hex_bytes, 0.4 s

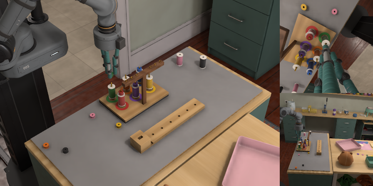R -133 969 1193, 0 100 0, -93 0 -38, 19. Camera 1136, -1 67 74, 100 2 0

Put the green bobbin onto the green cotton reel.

7FD7FE897800800800E0F
